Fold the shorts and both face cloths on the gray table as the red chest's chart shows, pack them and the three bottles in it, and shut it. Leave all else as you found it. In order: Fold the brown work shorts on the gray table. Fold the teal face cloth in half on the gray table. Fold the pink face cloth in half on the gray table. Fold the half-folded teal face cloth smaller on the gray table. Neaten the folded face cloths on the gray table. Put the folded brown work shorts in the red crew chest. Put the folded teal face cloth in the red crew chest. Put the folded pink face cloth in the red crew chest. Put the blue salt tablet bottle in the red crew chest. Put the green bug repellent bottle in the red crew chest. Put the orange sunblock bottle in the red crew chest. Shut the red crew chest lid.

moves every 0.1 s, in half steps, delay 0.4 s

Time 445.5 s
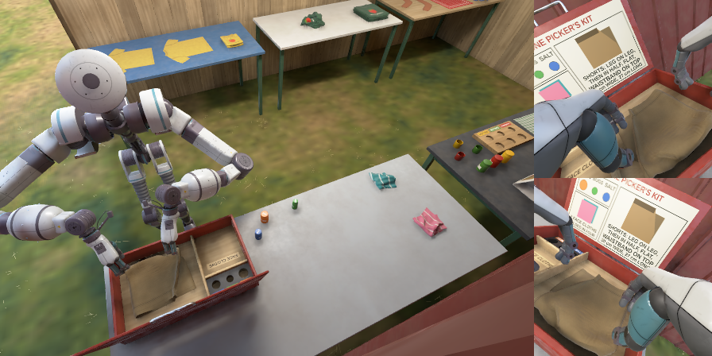C552 R342797365512599504553497415043t521526653i530589654m506589655e205743391 L392795386488599494473503596042t521473653i530411655m506411654e463786494

R488492493 L517496507
hold
R500500500 L500500500
R500500500
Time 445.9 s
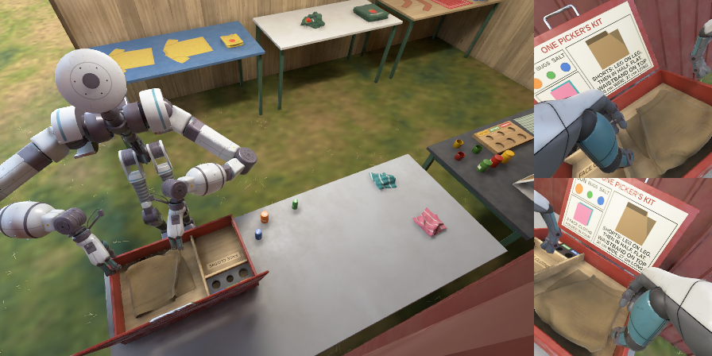C552 R335791362512599504553497415043t521526653i530589654m506589655e198738394 L399790389488599494474503596042t521473653i530411655m506411654e469780500

hold
hold
B500502500
B500503500
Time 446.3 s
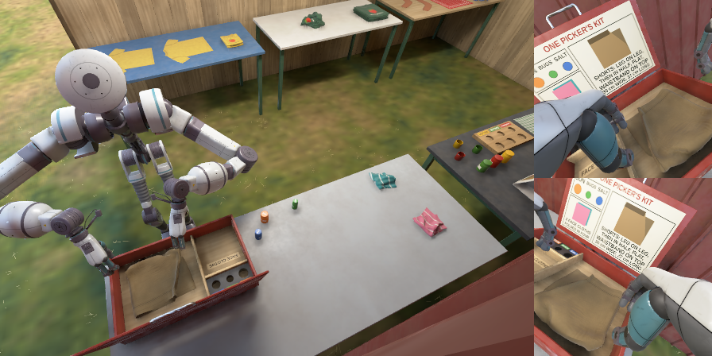C552 R335790362512599504553497415043t521526653i530589654m506589655e198737395 L400790389488599494474502596042t521473653i530411655m506411654e469779501

B500505500
B500506500
B500507500
B500508500
B500509500
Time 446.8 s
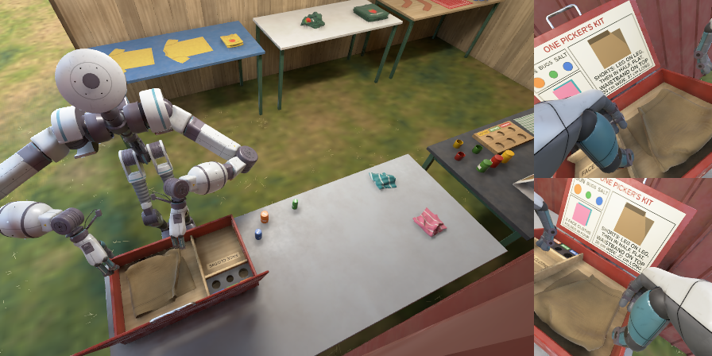C552 R335790362512599504553497415043t521526653i530589654m506589655e199737395 L401790389488599494474502596042t521473653i530411655m506411654e470779501

B500510500
B501511500
B501513500
B500514500
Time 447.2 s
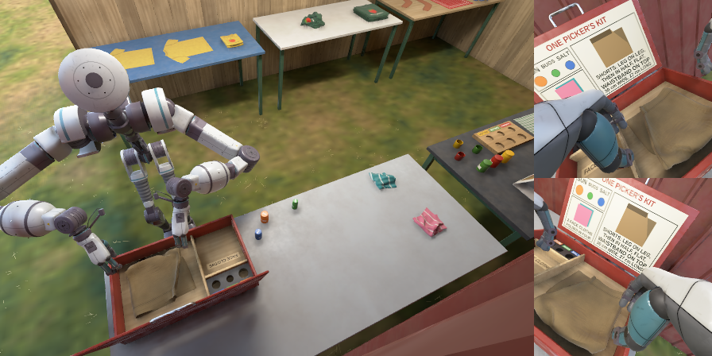C552 R338790363512599504553497415043t521526653i530589654m506589655e202737396 L404790391488599494474502596042t521473653i530411655m506411654e473779502

B500515500
B500516500
B501518500
B500519500
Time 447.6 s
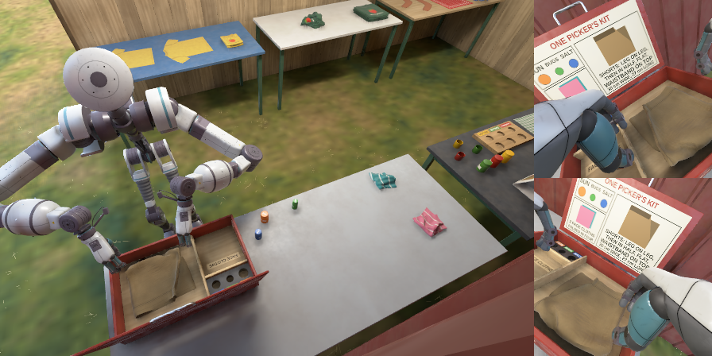C552 R343790365513599504553497415043t521526653i530589654m506589655e206737398 L408790392488599494474502596042t521473653i530411655m506411654e478779504

B500520500
B500521500
B501522500
B501523500
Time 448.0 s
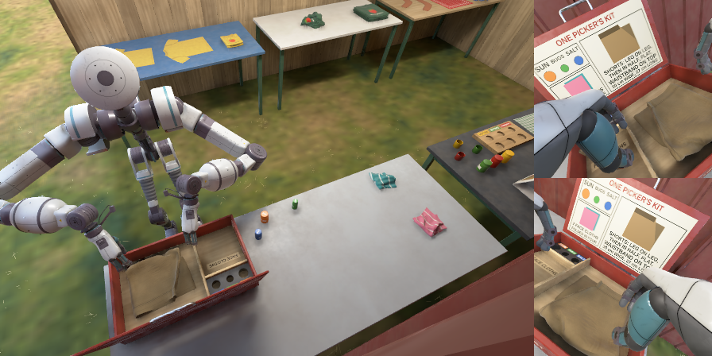C552 R349790367513599504553497415043t521526653i530589654m506589655e213737401 L414790395488599494474503596042t521473653i530411655m506411654e485779507

B501524500
B501526500
B500527500
B500528500
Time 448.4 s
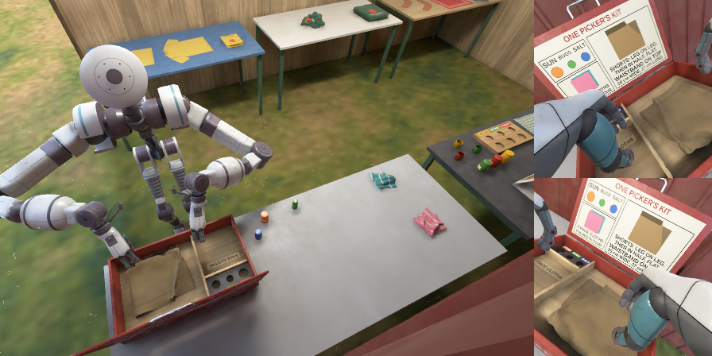C552 R357790371512599504553497415043t521526653i530589654m506589655e221737404 L422790398488599494474503596042t521473653i530411655m506411654e493779510

B500528500
B501529500
B501530500
B501531500
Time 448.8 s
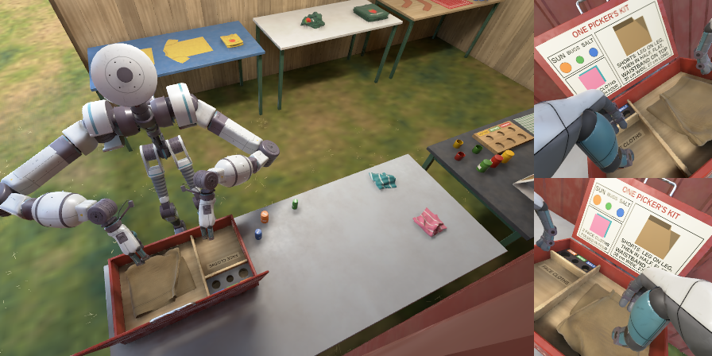C552 R366790374512599505553497415043t521526653i530589654m506589655e229737407 L431790401488599494474502596042t521473653i530411655m506411654e500779513

B501532500
B501533500
B501534500
B500535500
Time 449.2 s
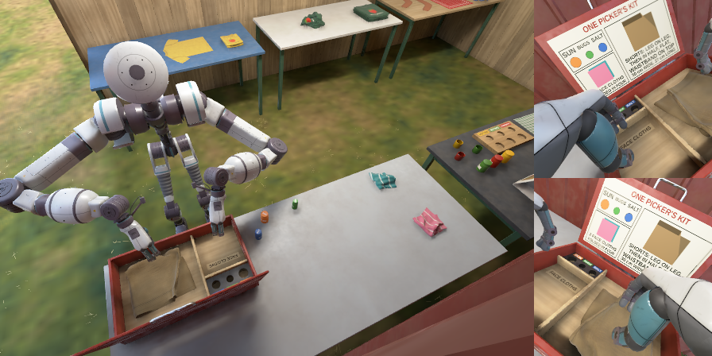C552 R378790379512599504553497415043t521526653i530589654m506589655e243737412 L443790406488599494474502596042t521473653i530411655m506411654e514779518

B500535500
B501536500
B501537500
B501538500
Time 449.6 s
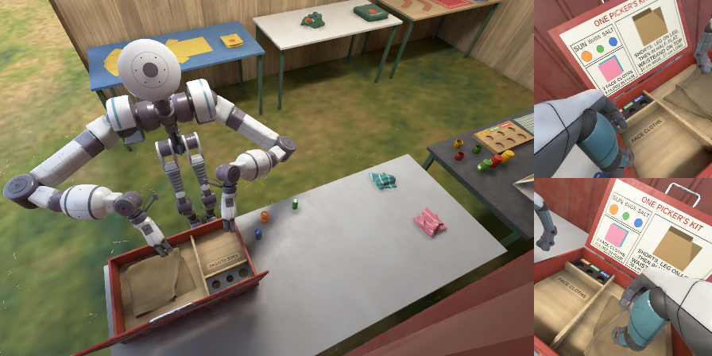C552 R391790384512599504553497415043t521526653i530589654m506589655e256737417 L456790411488599494474502596042t521473653i530411655m506411654e527779523

B501538500
B501539500
B501539500
B501540500
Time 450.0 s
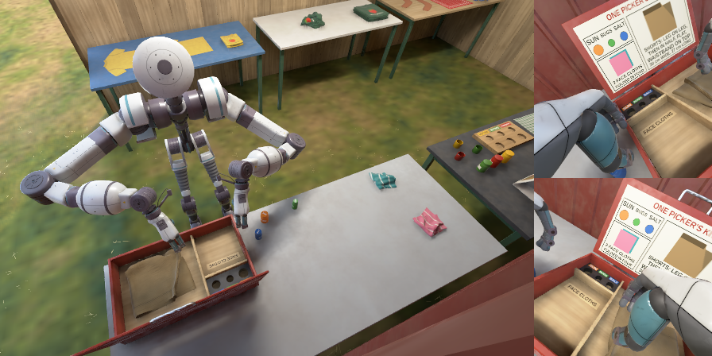C552 R405790389512599504553497415043t521526653i530589654m506589655e269737423 L470790417488599494474502596042t521473653i530411655m506411654e541779529

B501540500
B501541500
B501542500
B501542500
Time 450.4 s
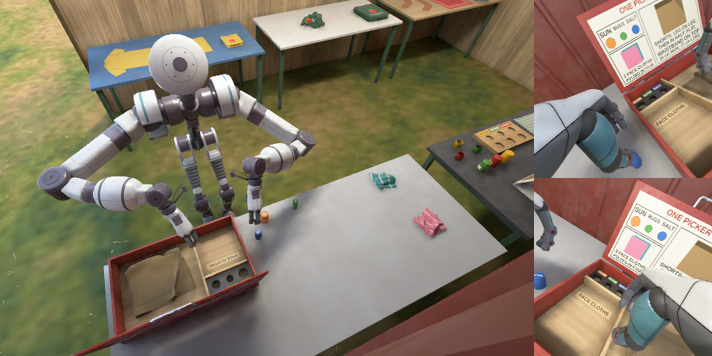C552 R418790394512599504553497415043t521526653i530589654m506589655e281737427 L483790422488599494474502596042t521473653i530411655m506411654e552779533

B501542500
B501543500
B501543500
B501543500
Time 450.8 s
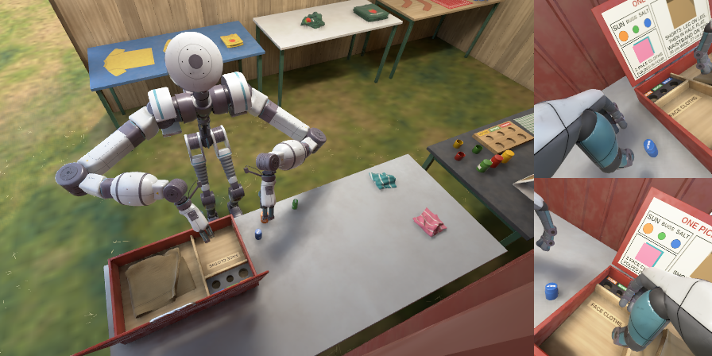C552 R435790401512599504553497415043t521526653i530589654m506589655e300737435 L500790428488599494474502596042t521473653i530411655m506411654e572779541

B501544500
B501544500
B500544500
B500544500
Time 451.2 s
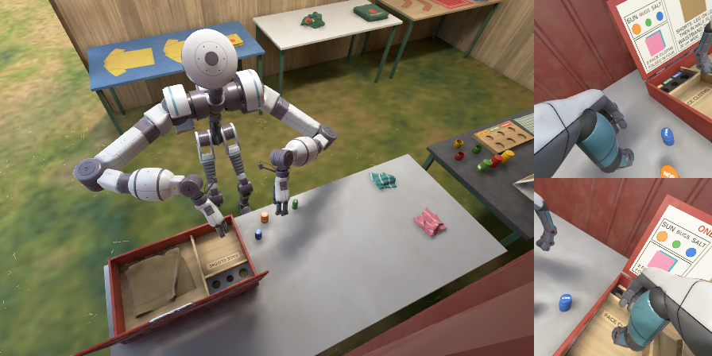C552 R452790407512599504553497415043t521526653i530589654m506589655e316737441 L517790435488599494474502596042t521473653i530411655m506411654e588779547

B501545500
B501545500
B501544500
B501544500
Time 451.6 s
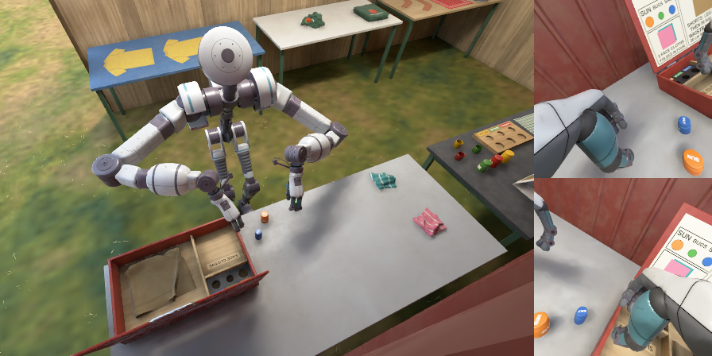C552 R466790413512599504553497415043t521526653i530589654m506589655e329737446 L531790441488599494474502596042t521473653i530411655m506411654e601779552

B501544500
B501545500
B501545500
B501544500
